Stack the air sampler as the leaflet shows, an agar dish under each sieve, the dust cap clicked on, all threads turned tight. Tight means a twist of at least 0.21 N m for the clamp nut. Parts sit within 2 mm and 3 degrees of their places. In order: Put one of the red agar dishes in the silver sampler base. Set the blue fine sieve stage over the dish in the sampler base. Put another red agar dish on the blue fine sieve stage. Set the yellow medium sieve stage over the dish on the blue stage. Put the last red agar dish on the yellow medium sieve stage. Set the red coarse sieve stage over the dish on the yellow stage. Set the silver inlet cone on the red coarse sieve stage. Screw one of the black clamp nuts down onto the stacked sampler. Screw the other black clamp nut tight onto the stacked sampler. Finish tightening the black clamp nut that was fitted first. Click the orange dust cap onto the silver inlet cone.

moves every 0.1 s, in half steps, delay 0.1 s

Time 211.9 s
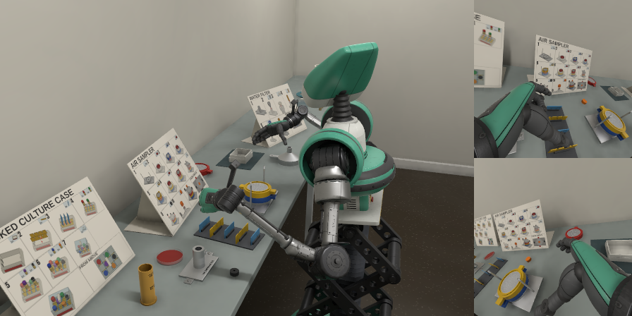C521 R535656706472557423406500534096t515475615i521619616m504619618r487620613l472616593e640667706 L485655569528557577594500466068t515509624i515397624m506456574r490460566l479461560e563676511

hold
hold
L500502500
hold
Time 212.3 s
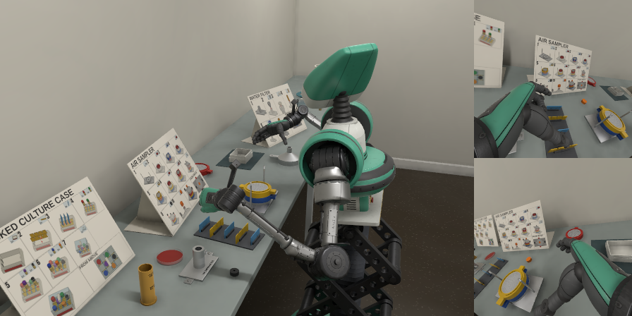C521 R535655706472557423406500534096t515475615i521619616m504619618r487620613l472616593e639669706 L485655569528557577594500466068t515509624i515397624m506456574r490460566l479461560e563676511

R500502500
L500500500
E502500
E515498
E540493
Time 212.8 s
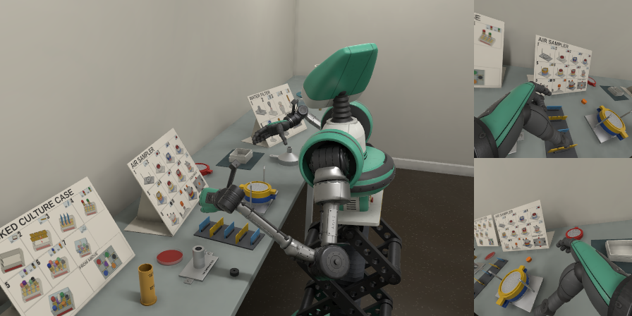C521 R535655706472557423406500534096t515475615i521619616m504619618r487620613l472616593e639669706 L485655569528557577594500466068t515509624i515397624m506456574r490460566l479461560e563676511

E571488
E603482
E629478
E647474
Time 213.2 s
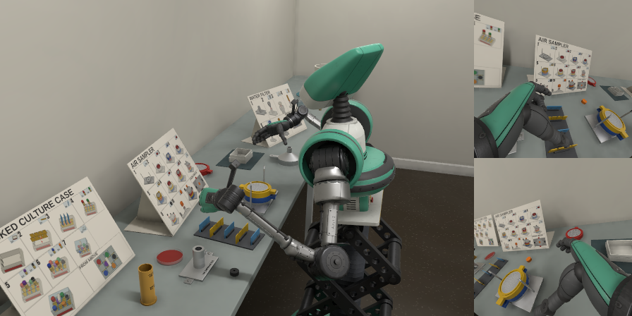C521 R535655706472557423406500534096t515475615i521619616m504619618r487620613l472616593e639669706 L485655569528557577594500466068t515509624i515397624m506456574r490460566l479461560e563676511

E656473
E654473
E641476
E619480
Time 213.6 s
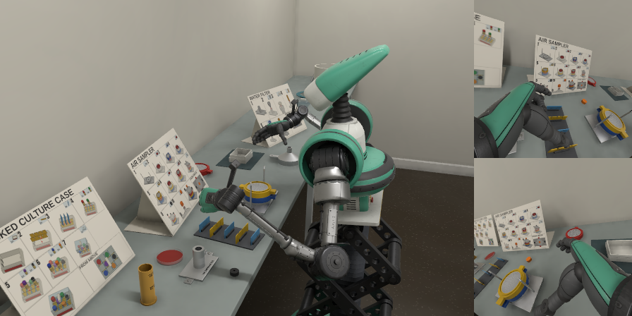C521 R535655706472557423406500534096t515475615i521619616m504619618r487620613l472616593e639669706 L485655569528557577594500466068t515509624i515397624m506456574r490460566l479461560e563676511

E589485
E554491
hold
hold
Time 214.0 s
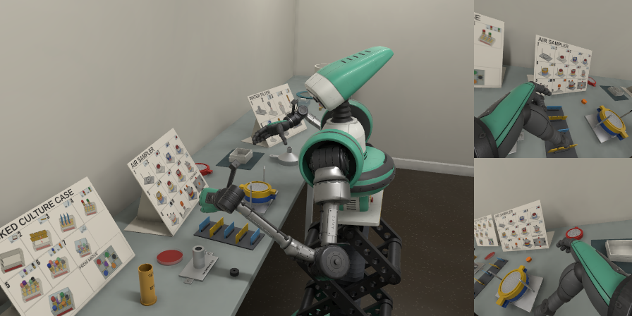C521 R535655706472557423406500534096t515475615i521619616m504619618r487620613l472616593e639669706 L485655569528557577594500466068t515509624i515397624m506456574r490460566l479461560e563676511

hold
hold
hold
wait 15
L479512492494506503500t500499501i500501501
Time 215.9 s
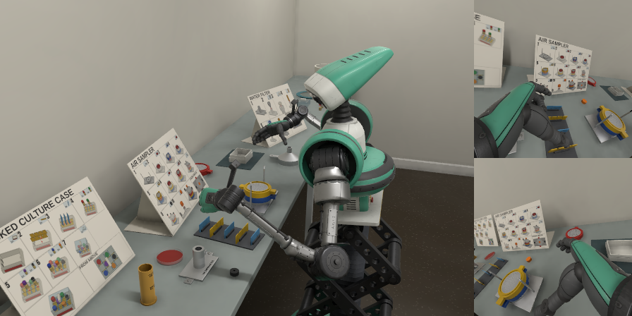C521 R535655706472557423406500534096t515475615i521619616m504619618r487620613l472616593e639669706 L485655569528557577594500466068t515509624i515397624m506456574r490460566l479461560e563676511

L454526483485514508500t500503499i500497499
L436538475481518512500
L427544470478520514500
L425546470476522515500i500499500
